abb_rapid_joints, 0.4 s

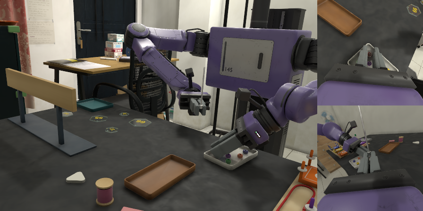R joints 100 34 50 130 -58 67 110, 458 45 86, 68 73 0, 73 -68 0, 9. L joints 111 65 53 114 107 28 -36, 534 159 24, 40 -64 -66, -85 -53 0, 19. Torso joints 585. Camera 1087 475 320, -70 -66 -29, -70 72 4
T_ROB_R: MoveAbsJ [100.2,34.0,50.3,129.6,-58.1,66.9,109.9], vmax, fine, tool0;
T_ROB_R: g_MoveTo 8.7;
T_ROB_L: MoveAbsJ [110.6,64.9,53.5,114.0,106.5,27.7,-35.9], vmax, fine, tool0;
T_ROB_L: g_MoveTo 19.4;
Set_torso [584.9];

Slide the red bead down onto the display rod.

T_ROB_R: g_MoveTo 0.4;
T_ROB_L: MoveAbsJ [110.6,65.0,53.2,114.2,106.0,27.1,-35.6], vmax, fine, tool0;
T_ROB_L: g_MoveTo 12.5;
